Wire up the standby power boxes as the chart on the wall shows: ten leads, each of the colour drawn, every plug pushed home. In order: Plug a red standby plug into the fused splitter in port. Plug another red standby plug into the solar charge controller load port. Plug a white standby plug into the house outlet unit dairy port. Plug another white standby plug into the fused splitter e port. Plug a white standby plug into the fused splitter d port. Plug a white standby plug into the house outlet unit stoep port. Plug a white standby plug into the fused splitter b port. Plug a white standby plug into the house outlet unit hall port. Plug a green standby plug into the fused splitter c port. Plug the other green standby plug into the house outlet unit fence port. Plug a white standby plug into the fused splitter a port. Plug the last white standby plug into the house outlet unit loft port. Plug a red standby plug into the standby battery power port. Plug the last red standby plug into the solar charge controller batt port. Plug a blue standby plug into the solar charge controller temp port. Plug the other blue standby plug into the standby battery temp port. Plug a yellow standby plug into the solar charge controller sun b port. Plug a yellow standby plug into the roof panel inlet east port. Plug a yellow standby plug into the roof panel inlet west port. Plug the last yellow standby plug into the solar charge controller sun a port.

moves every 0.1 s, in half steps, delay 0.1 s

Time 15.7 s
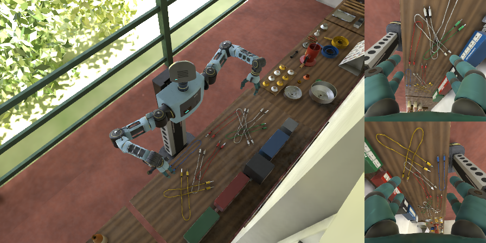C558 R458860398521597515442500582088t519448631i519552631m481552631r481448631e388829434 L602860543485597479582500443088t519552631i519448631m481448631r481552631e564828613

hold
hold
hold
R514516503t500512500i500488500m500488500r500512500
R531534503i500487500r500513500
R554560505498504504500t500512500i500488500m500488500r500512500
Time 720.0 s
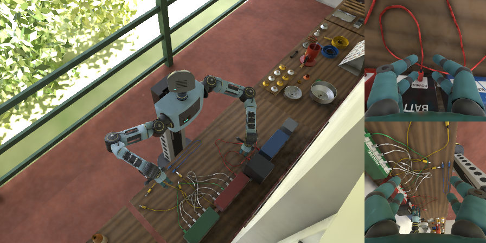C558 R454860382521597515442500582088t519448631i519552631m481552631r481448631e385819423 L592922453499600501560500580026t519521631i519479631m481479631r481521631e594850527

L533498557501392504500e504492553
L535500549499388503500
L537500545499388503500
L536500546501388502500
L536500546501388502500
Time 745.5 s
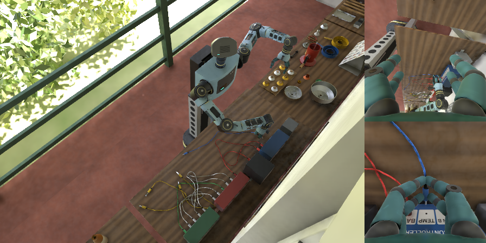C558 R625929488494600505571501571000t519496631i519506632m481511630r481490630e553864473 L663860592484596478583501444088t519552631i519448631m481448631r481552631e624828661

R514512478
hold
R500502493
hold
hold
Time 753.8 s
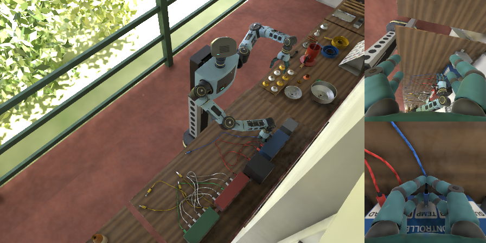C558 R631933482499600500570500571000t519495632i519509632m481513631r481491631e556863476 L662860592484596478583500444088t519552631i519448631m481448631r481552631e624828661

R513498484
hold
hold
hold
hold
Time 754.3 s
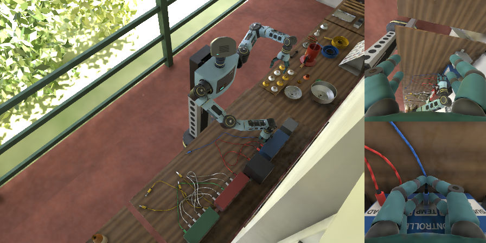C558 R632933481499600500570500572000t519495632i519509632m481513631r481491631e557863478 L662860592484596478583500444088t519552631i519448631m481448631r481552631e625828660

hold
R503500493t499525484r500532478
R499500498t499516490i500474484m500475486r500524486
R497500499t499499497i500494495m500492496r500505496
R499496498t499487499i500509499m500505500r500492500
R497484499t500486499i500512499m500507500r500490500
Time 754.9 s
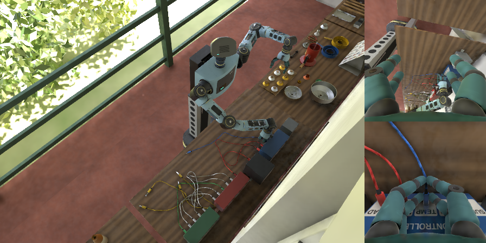C558 R632933481500600500570500572000t519494632i519509632m481513631r481490631e557863477 L663860592484596478583501444088t519552631i519448631m481448631r481552631e625828660

R494468502t500487500i500513500m500508500r500490500
R476448518t500495500i500506500m500505500r500495500
R454436531500502500500m500501500
R414444529500510500500t500501500i500499500r500501500
R376462516501520502500
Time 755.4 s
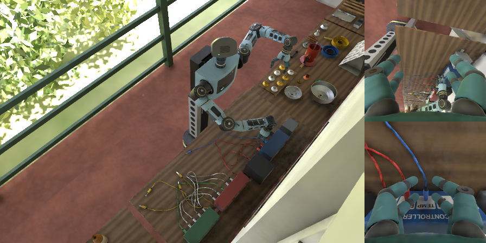C558 R629926483500600499570500571025t519479631i519520631m481520631r481480631e553862472 L663860592484596478583501444088t519552631i519448631m481448631r481552631e624828661

R347482492501540502500e373516426
R333494475504558502500
R330498462504576502500
R331500460505586504500
R330500458505594504500
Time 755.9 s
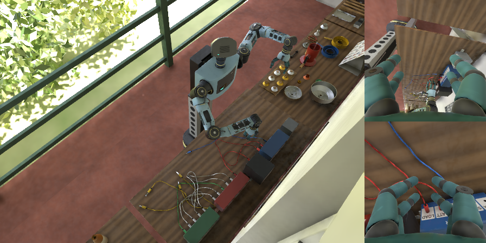C558 R601921481501600500588499548023t519480631i519520631m481520631r481481631e528865458 L663860591484596478583501444088t519552631i519448631m481448631r481552631e624828661

R330500458503598505500
R328500456502598503500
R328500456504598502500
R328500456504598502500
R330500458504598502500
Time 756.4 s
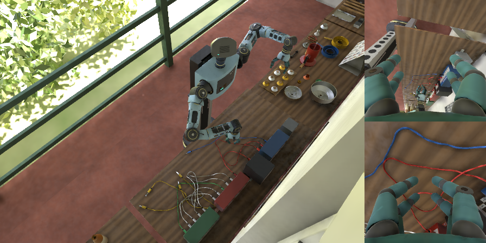C558 R568921473502600502599499484023t519480631i519519631m481519631r481481631e492860455 L663860592484596478583501444088t519552631i519448631m481448631r481552631e624828661

R331500457503598501500
R331500457503596501500
R331498460503592501500
R331500464503584501500e429348577
R333508477500566500500
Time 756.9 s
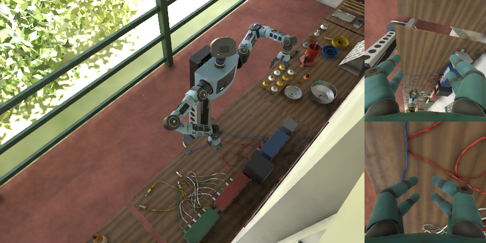C558 R534922464503600502566500425023t519480631i519519631m481519631r481481631e464832464 L663860591484596478583501444088t519552631i519448631m481448631r481552631e625828660

R339520493500548500500
R360534507500530500500
R389544514
R424544515
R450538515
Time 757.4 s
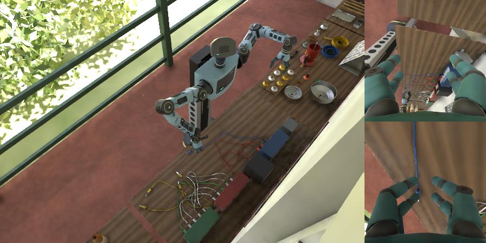C558 R504927462505600501538500407023t519480631i519519631m481519631r481481631e457811477 L662860592484596478583501444088t519552631i519448631m481448631r481552631e625828660

R471524510501502502500
hold
R495504503
hold
hold
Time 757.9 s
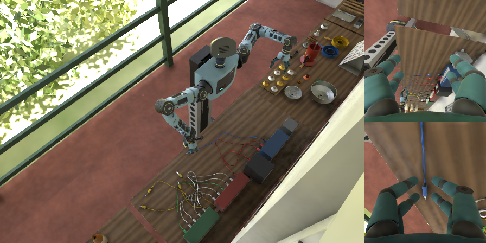C558 R497932464504600502536500407023t519480631i519519631m481519631r481481631e457811476 L663860591484596478583501444088t519552631i519448631m481448631r481552631e625828660

hold
R500500500
hold
R502500499
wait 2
R501500502
hold
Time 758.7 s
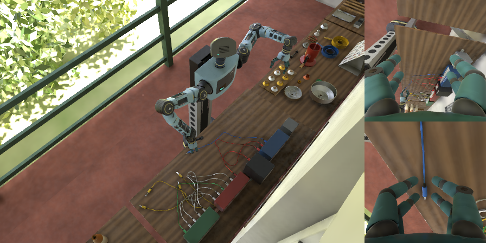C558 R497932464504600502536500407023t519480631i519519631m481519631r481481631e457812476 L663860591484596478583501444088t519552631i519448631m481448631r481552631e625828660

hold
hold
R492508498
R486518497499498498500
R483528497
R485534496499496498500
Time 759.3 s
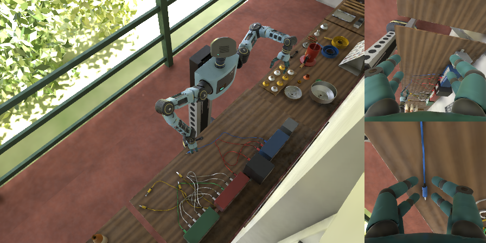C558 R497933464504600502537500407023t519480631i519519631m481519631r481481631e457812476 L663860592484596478583501444088t519552631i519448631m481448631r481552631e625828660

R488534496
R493532497
R497524499
R498516501
R498508501
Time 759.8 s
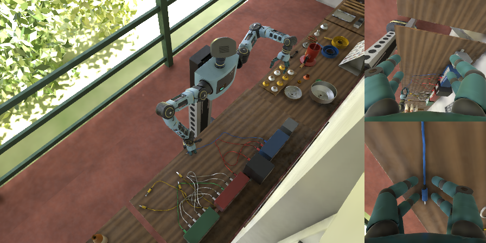C558 R495939463505600502538500408023t519480631i519519631m481519631r481481631e458817473 L663860591484596478583501444088t519552631i519448631m481448631r481552631e625828660

hold
hold
Rr500499501
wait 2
Rt500504500i500496500m500496500r500504500
hold
Rt500504500m500496500
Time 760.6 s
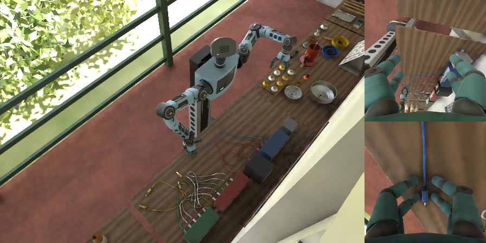C558 R495940463504600501538500408021t519481631i519519631m481519631r481481631e458818473 L663860592484596478583501444088t519552631i519448631m481448631r481552631e625828660

R499502498t500504500i500496500m500496500r500504500
Rt500504500m500496500r500504500
Rt500504500i500496500m500495500r500499500
Rt500504500i500496500m500495500
Rt500504500m500495500
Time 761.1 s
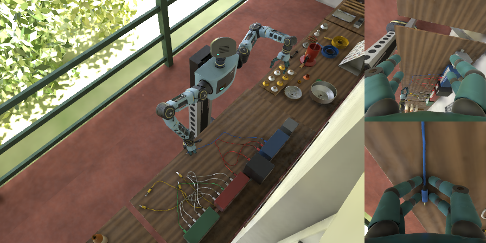C558 R495940463505600501538500408009t519488631i519513631m481514631r481485631e458818473 L663860592484596478583501444088t519552631i519448631m481448631r481552631e625828660

Rt500504500i500496500m500495500
Rt500504500i500496500m500495500
Rt500504500m500495500
Rt500504500i500496500m500495500
Rt500505500i500496500m500500499
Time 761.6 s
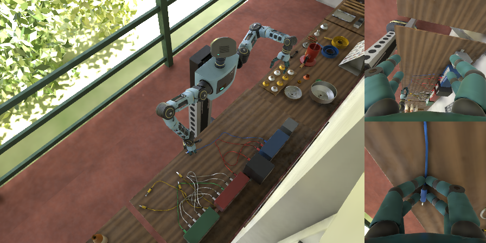C558 R495940463505600501538499408000t519493631i519508631m481509631r481483631e458818473 L663860592484596478583501444088t519552631i519448631m481448631r481552631e625828660

Rt500506500i500495500m500501500
Ri500494499
Ri500492499r500499500
Rt500505498i500494498m500498500r500501500
Rt500511494i500484492m500488495r500511496
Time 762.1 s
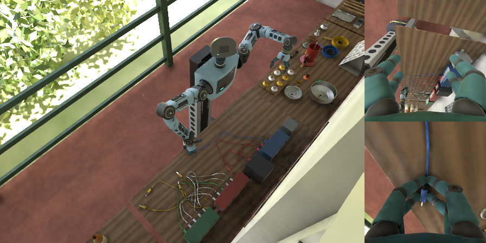C558 R495940463505600501538499408000t518496633i519509633m481510631r481482631e458818473 L663860592484596478583501444088t519552631i519448631m481448631r481552631e625828660

Rt500518490i500475485m500479489r500522491
Rt500522487i500469480m500474484r500527487
Rt500521488i500470481r500525488
hold
Rm500475485
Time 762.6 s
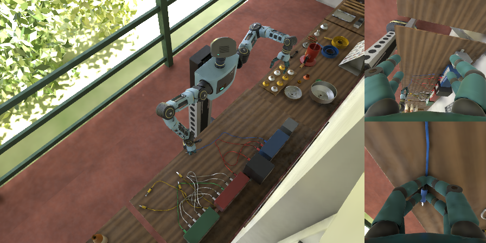C558 R495940463505600501538499408000t518497632i519507632m481507630r481485630e458818473 L663860592484596478583501444088t519552631i519448631m481448631r481552631e625828660

hold
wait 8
R501488502
R504472502
R519452497500498500500
R539438490500492500500
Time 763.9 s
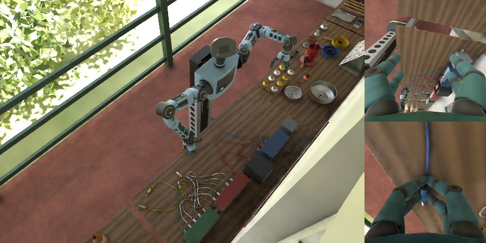C558 R495938463505600501538500408000t519497632i519507632m481507630r481485630e458816473 L662860591484596478583501444088t519552631i519448631m481448631r481552631e625828660

R574436484500474500500
R601444478500454500500
R618456474500428500500
R622468473500408500500
R622478473500394500500
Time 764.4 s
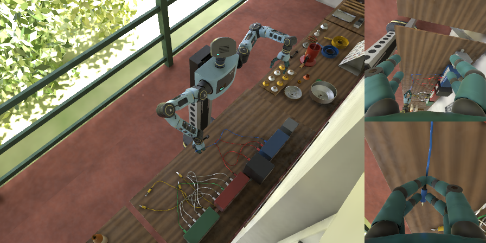C558 R512926459504600503563500422000t519497632i519508632m481507630r481485630e458815473 L663860592484596478583501444088t519552631i519448631m481448631r481552631e625828660

R623486475500390500500
R621492476500388500500
R623496478500388500500
R624498480497388499500e576616456
R624500480497388499500
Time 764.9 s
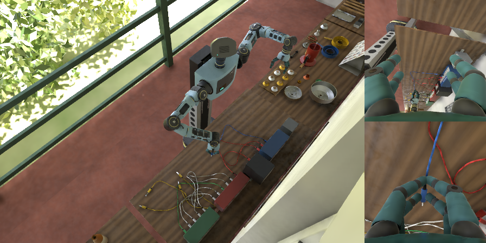C558 R537924454500600505599500489000t519498632i519507632m481507630r481485630e466836462 L663860591484596478583501444088t519552631i519448631m481448631r481552631e625828660

R622500481497386499500
R622502481497388499500
R625504478497394499500
R629506473496404498500
R623516468499428498500
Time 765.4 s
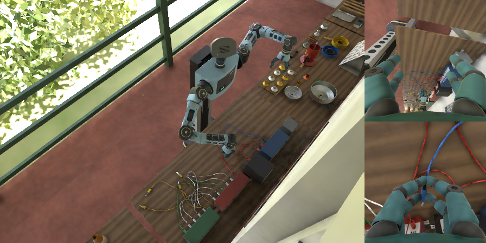C558 R562925449497600504579500561000t519498632i519507632m481507630r481485630e486856456 L663860591485596478583501444088t519552631i519448631m481448631r481552631e625828660

R613526460499452498500
R589532460
R567534460496490498500
R543528467
R525522476
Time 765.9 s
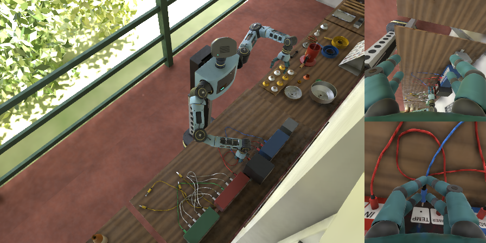C558 R583930442496600503559500581000t519498632i519507632m481507630r481485630e509864455 L663860591484596478583501444088t519552631i519448631m481448631r481552631e624828661

R512514485
hold
hold
hold
R497500499
hold
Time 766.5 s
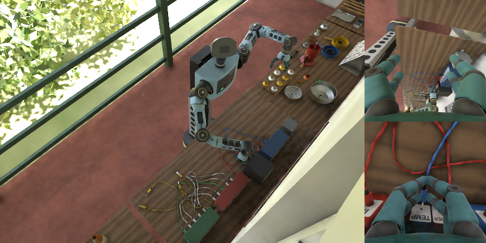C558 R585933439497600502559500581000t519498632i519507632m481507630r481485630e513865455 L663860592484596478583501444088t519552631i519448631m481448631r481552631e624828661

hold
hold
R496498501
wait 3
R501500497500502500500
R504500495500504500500
R507500493
R506500494
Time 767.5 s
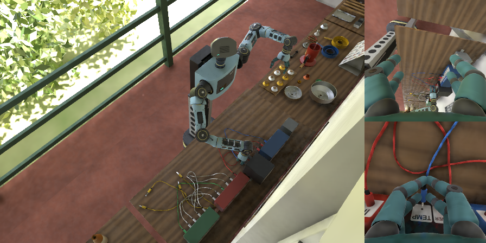C558 R585933439497600502560500580000t519498632i519507632m481507630r481485630e513865455 L663860592484596478583501444088t519552631i519448631m481448631r481552631e624828661

R506498494
R504498495
R504498495
R504498495
hold
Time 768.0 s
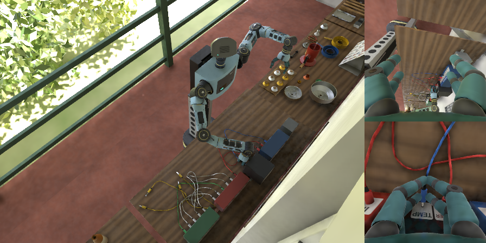C558 R587933437497600502561500579000t519498632i519507632m481507630r481485630e515865456 L663860592484596478583501444088t519552631i519448631m481448631r481552631e624828661

R501496497
R500494500
hold
hold
R499498498
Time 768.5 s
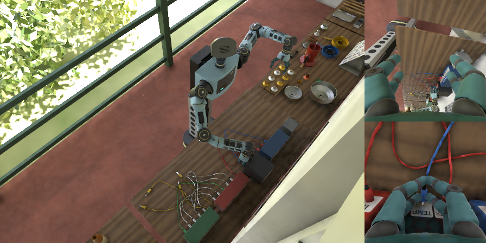C558 R587932437497600502561500580000t519498632i519507632m481507630r481485630e516865456 L663860592484596478583501444088t519552631i519448631m481448631r481552631e624828661

hold
hold
hold
R501498497
R504498495
R506498494
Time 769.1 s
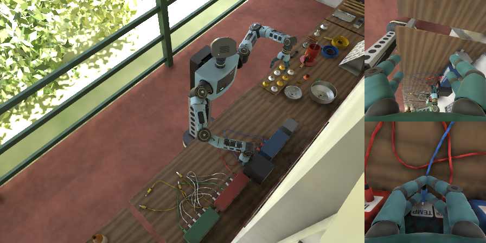C558 R587932437497600502561500580000t519498632i519508632m481507630r481486630e516865456 L663860592484596478583501444088t519552631i519448631m481448631r481552631e624828661

R506498494
R504498492
hold
R501498497
hold
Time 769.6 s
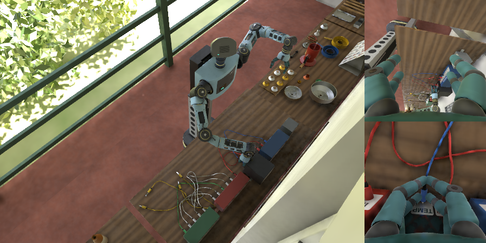C558 R588932436497600502561500580000t519498632i519508632m481507630r481486630e518865456 L663860592484596478583501444088t519552631i519448631m481448631r481552631e625828661

hold
R497500499500500500500
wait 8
Rt500516490i500474484m500479488r500522490
R499498498t500504496i500488493m500491495r500512496
R499498498499502498500t500490499i500504498m500505500r500502500
Rt500487500i500509499m500508501r500499501
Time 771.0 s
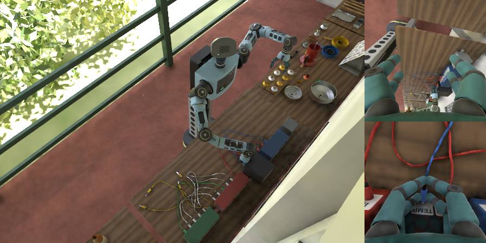C558 R588932436496600502561500580000t519496631i519507632m481508631r481485630e518865456 L663860592484596478583501444088t519552631i519448631m481448631r481552631e625828661

R500498500t500488500m500508500
Rt500494500m500506500r500499500
Rm500502500r500499500
hold
hold
hold
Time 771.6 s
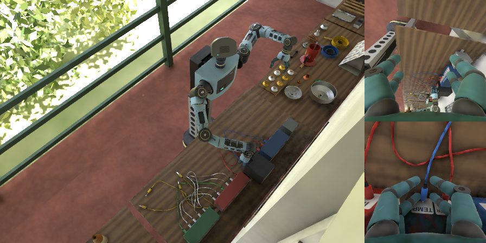C558 R588932436497600502561500579016t519484631i519516631m481516631r481483631e517865456 L663860592484596478583501444088t519552631i519448631m481448631r481552631e624828661

R495502503499504498500r500501500
R493502507498510497500
R491504511497516495500
R490504514497520495500
R491502511497516495500
hold
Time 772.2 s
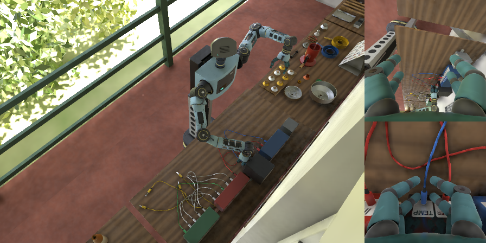C558 R587933437500600500568500573016t519484631i519516631m481516631r481484631e515865456 L663860592484596478583501444088t519552631i519448631m481448631r481552631e624828661

hold
R498500501502502499500
hold
hold
Rt500504500i500495500m500495500r500506500
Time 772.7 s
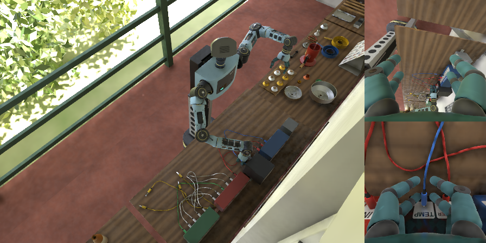C558 R587933438501600500570500571016t519484631i519516631m481516631r481484631e513866456 L663860592484596478583501444088t519552631i519448631m481448631r481552631e624828661

hold
Rt500504500i500495500m500495500r500500499
Rt500504500i500495500m500495500r500499499
Rt500504500i500495500m500499500
Rt500504500i500495500m500501500
